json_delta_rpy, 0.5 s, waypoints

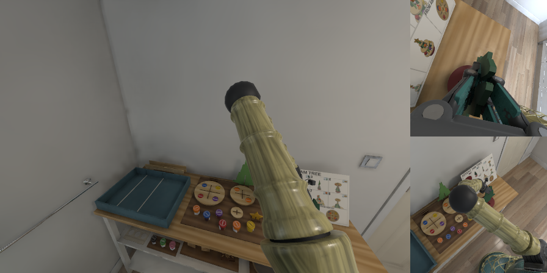R 310 -749 202, -49 -27 -83, -73 65 22, 6. Camera 132 -45 828, 81 -43 -40, -47 -88 0

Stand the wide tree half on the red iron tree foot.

{"arm": {"position": {"x": 1.0, "y": -0.6, "z": -5.4}, "grip": 0.00}}
